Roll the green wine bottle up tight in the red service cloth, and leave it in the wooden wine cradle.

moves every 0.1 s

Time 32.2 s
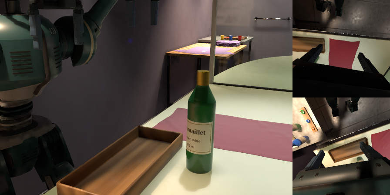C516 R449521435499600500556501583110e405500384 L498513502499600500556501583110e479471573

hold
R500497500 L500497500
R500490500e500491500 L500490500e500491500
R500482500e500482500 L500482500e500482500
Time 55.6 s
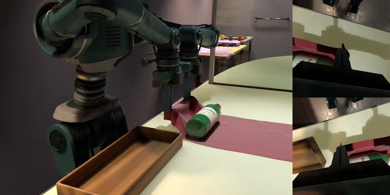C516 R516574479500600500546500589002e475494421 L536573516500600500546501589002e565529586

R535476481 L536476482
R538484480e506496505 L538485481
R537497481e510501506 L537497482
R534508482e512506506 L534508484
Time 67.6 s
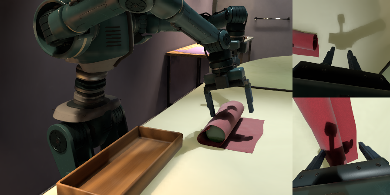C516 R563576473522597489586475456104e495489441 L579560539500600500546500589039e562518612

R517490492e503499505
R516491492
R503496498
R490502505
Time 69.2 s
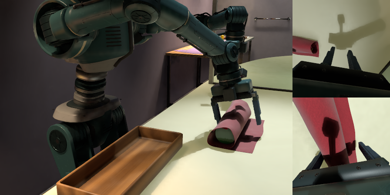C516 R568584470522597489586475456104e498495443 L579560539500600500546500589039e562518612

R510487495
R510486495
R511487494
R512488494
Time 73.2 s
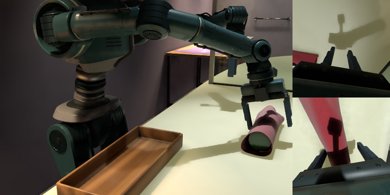C516 R586582461522597488586475456092e505506451 L579560539500600500546500589039e562518612

R493509504
R499509501500500499490
R500508500
R500505500
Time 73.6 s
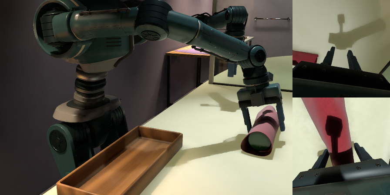C516 R585586462523597488586474456078e504506450 L579560539500600500546500589039e562518612

hold
hold
R500500500500500500460
R500500500500500500460
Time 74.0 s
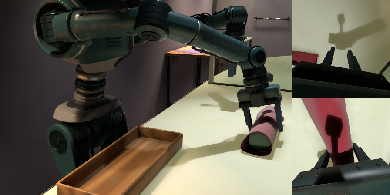C516 R585586462523597488586474456066e504507450 L579560539500600500546500589039e562518612

R500500500500500500460
R500500500500500500490
R500500499500500500490
R500500499500500500490
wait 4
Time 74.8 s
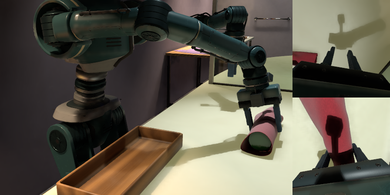C516 R585586462523597488586475456064e504507450 L579560539500600500546500589039e562518612

R499492499
R496482498500500501500
R493466497501500501500
R488455495501500502500
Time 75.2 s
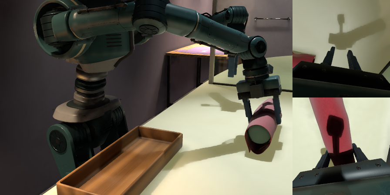C516 R582577461521597489587477456064e503502447 L579561539500600500546500589039e562518612

R476453488502500504500e481468481
R464462482503500505500e473469473
R453478476503499506500e466477466
R446491473503499507500e462486464
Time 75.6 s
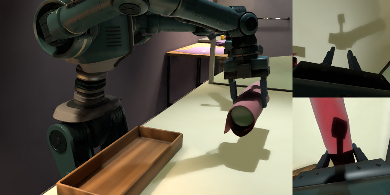C516 R566565452513599493589486456064e491490436 L579560539500600500546500589039e562518612

R443497471503500507500e459491465
R443497470503500507500e457493468
R443497470503499507500e455495471
R443497471503499507500e455497475
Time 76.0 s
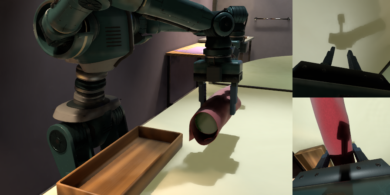C516 R541564439503600498590497456064e473488422 L579560539500600500546500589039e562518612

R443498471503500507500
R443497471504500507500e452511478
R443497471504500508500e451514481
R443497470503499508500e450516485
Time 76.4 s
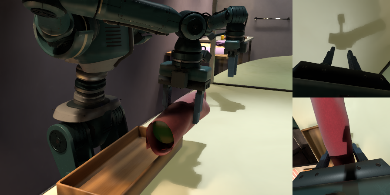C516 R516564426492600504590509457064e451491412 L579560539500600500546500589039e562518612

R444498471503499507500e452519489
R446499472502500506500
R453504476501500504500
R462509480
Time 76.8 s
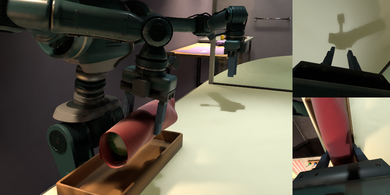C516 R495565415485599507589517458064e430499409 L579560539500600500546500589039e562518612

R472510485500500501500
R481507490500500501500
R491503495
hold
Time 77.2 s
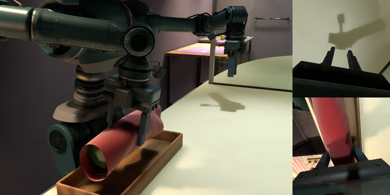C516 R488569411484598508589517458064e422504409 L579560539500600500546500589039e562518612

hold
hold
hold
hold
hold
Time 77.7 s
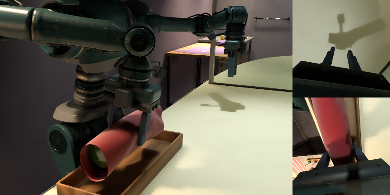C516 R488569411484598507589517458064e422504409 L579560539500600500546500589039e562518612

R500504501
R499512501
R499520501
R500523501e504511498
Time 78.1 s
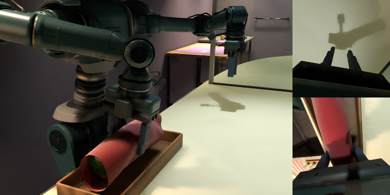C516 R488576411484598507589517458064e422505409 L579560539500600500546500589039e562518612

R499520501
R498516501
R499511501
R499507501
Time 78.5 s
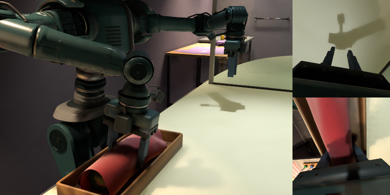C516 R487583411485599507589517458064e423508408 L579561539500600500546500589039e562518612

R499503501
hold
hold
R500498500
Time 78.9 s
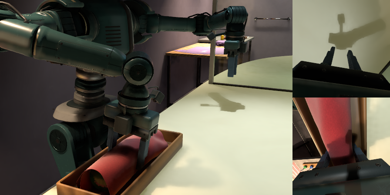C516 R487583411485599507589517458064e423508408 L579561539500600500546500589039e562518612

hold
hold
hold
R500498500
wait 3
R500500500500500500516
hold
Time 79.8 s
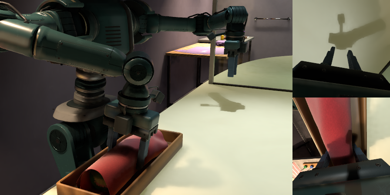C516 R487583411484599507589517458066e423508408 L579560539500600500546500589039e562518612

hold
hold
R500499500
R501495500
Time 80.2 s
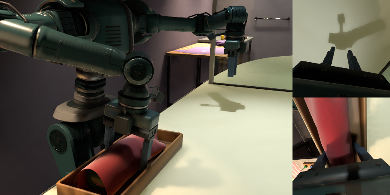C516 R487583411484598507589517458080e423508408 L579560539500600500546500589039e562518612

R502488499
R503477499
R503468499500500500506
R500464501
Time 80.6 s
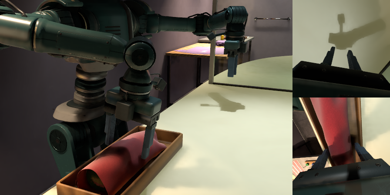C516 R488574411485599507589517458085e423507409 L579560539500600500546500589039e562518612

R493462504500500500512
R481463510
R472465515500500501512
R469467517
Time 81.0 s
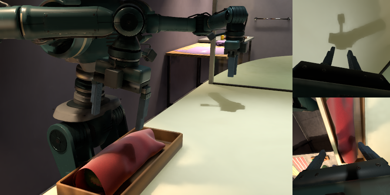C516 R481558415485599507589517458106e415507410 L579560539500600500546500589039e562518612

R471471515501500501504
R479479511
R488487506
R495494503
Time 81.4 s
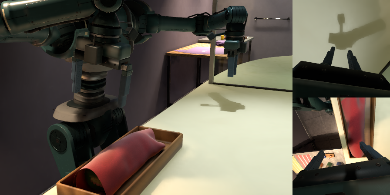C516 R472548419484598507589517458110e407509413 L579560539500600500546500589039e562518612

R498499501500500500500
hold
hold
hold
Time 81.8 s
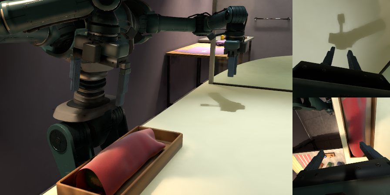C516 R471548420484599507589517458110e407510413 L579560539500600500546500589039e562518612

hold
hold
hold
hold
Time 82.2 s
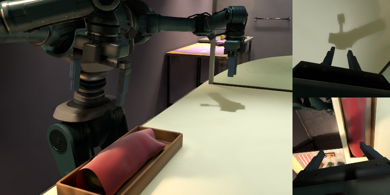C516 R471548420484598507589517458110e407510413 L579560539500600500546500589039e562518612

hold
hold
hold
hold
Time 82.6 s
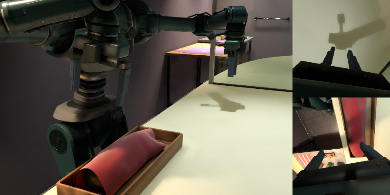C516 R471548420484598507589517458110e407510413 L579560539500600500546500589039e562518612

done
